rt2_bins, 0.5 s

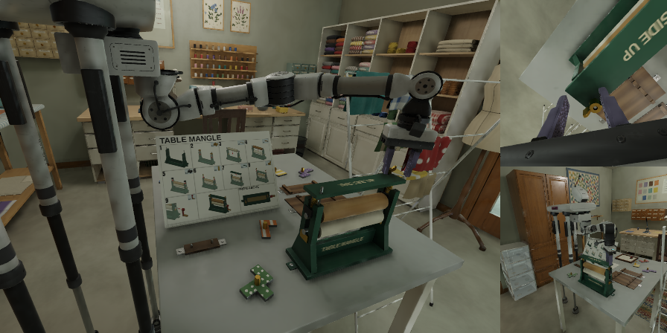R 822 -358 255, 0 0 -100, -83 55 0, 46. Base. Camera 211 -760 500, 36 85 -39, 93 -37 6

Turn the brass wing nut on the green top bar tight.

0 153 143 128 128 128 128 149 128 128 128
